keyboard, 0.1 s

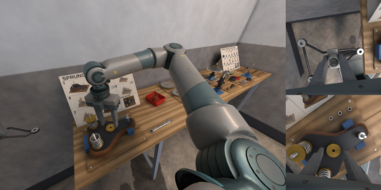R -162 398 331, 0 100 0, 98 0 -19, 58. L -497 305 206, 0 100 0, 86 0 51, 30. Base. Head -38 35. Camera 489, 0 57 82, 100 0 0

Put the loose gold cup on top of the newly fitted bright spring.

R> d1 f7 L> x30
